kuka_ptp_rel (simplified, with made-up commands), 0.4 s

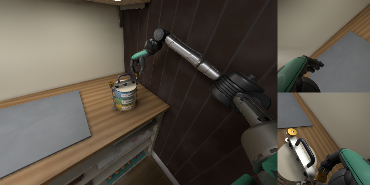R joints 93 46 -63 74 89 -75 -15, 635 -229 222, 0 0 -100, 76 65 0, 20, tips 15 28 124, 24 63 125, 6 64 125, -10 43 56, -22 42 51. L joints 100 84 -53 124 84 -97 46, 418 331 313, 0 0 -100, -98 -17 0, 96, tips 15 12 123, 21 -106 124, 4 -106 125, -13 -107 122, -28 -104 102. Torso joints 225. Base. Camera 150 -33 461, 74 -32 -59, -36 -93 5

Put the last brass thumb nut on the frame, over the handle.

R: PTP_REL {A1 -1.65, A2 0.47, A3 0.08, A4 0.41, A5 0.04, A6 1.22, A7 -1.00}
R: GRIP(5.1)
